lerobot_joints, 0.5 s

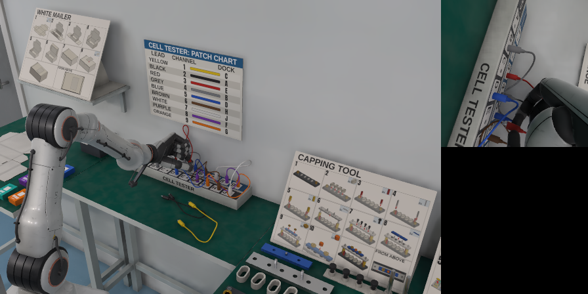R joints 3 19 115 54 -34 -97, 746 -166 94, 37 -81 -45, 91 42 0, 0, tips 24 51 153, 26 79 156, 9 64 89, -15 60 80, -31 59 73. Torso joints 380. Base. Camera -620 -691 983, 83 26 -49, 29 -96 -1
{"j1.pos": 2.8, "j2.pos": 18.9, "j3.pos": 115.5, "j4.pos": 54.3, "j5.pos": -34.4, "j6.pos": -97.4, "grip.pos": 0, "thumb_x.pos": 24.4, "thumb_y.pos": 51.4, "thumb_z.pos": 153.2, "index_x.pos": 26.0, "index_y.pos": 79.2, "index_z.pos": 156.0, "middle_x.pos": 9.0, "middle_y.pos": 64.1, "middle_z.pos": 89.4, "ring_x.pos": -14.5, "ring_y.pos": 60.1, "ring_z.pos": 80.0, "little_x.pos": -30.9, "little_y.pos": 59.0, "little_z.pos": 72.7, "t1.pos": 380.0, "forward.pos": 0.0, "left.pos": 0.0, "turn_left.pos": 0.0}

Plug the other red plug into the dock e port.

{"j1.pos": 2.8, "j2.pos": 20.3, "j3.pos": 116.1, "j4.pos": 51.9, "j5.pos": -36.2, "j6.pos": -93.7, "grip.pos": 0, "thumb_x.pos": 25.7, "thumb_y.pos": 60.8, "thumb_z.pos": 149.4, "index_x.pos": 27.6, "index_y.pos": 69.3, "index_z.pos": 151.0, "middle_x.pos": 9.0, "middle_y.pos": 64.2, "middle_z.pos": 89.5, "ring_x.pos": -14.5, "ring_y.pos": 59.8, "ring_z.pos": 79.9, "little_x.pos": -30.0, "little_y.pos": 58.7, "little_z.pos": 73.3, "t1.pos": 380.0, "forward.pos": 0.0, "left.pos": 0.0, "turn_left.pos": 0.0}
